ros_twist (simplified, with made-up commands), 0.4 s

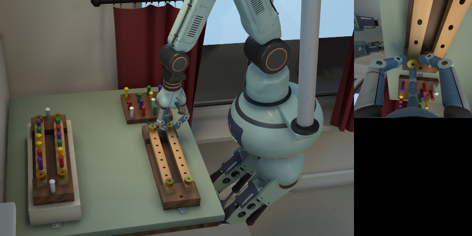R 300 64 69, 0 -1 -100, 93 -36 0, 28, tips 0 -23 146, 19 10 145, -19 10 145. Base. Camera 659 1475 1155, -21 -78 -59, -97 22 5

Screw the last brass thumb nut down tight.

twist: {linear: {x: 0.000, y: 0.000, z: 0.002}, angular: {x: 0.00, y: -0.01, z: 1.61}}
gripper: {position: 0.037}
thumb: {thumb_x: 0.000, thumb_y: -0.007, thumb_z: 0.002}
index: {index_x: 0.007, index_y: 0.004, index_z: 0.002}
middle: {middle_x: -0.009, middle_y: 0.007, middle_z: 0.002}
cmd_vel: {linear: {x: 0.000, y: 0.000}, angular: {z: 0.000}}
